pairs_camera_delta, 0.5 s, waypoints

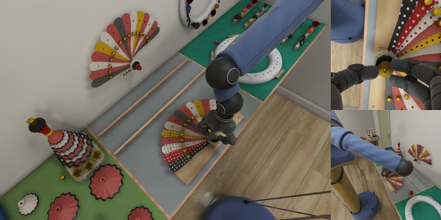R 209 108 771, 7 50 86, -77 -52 37, 17, tips 0 -23 159, 15 17 160, -15 16 160. Base. Camera 1590, -8 -51 -86

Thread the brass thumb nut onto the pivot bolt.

position x=+0 y=+0 z=+0 rotation rx=+0.1 ry=-0.3 rz=-0.3 grip=+6 thumb thumb_x=+0 thumb_y=-4 thumb_z=+0 index index_x=+0 index_y=+4 index_z=+0 middle middle_x=+0 middle_y=+4 middle_z=+0 | base forward=+0 left=+0 turn_left=+0.0
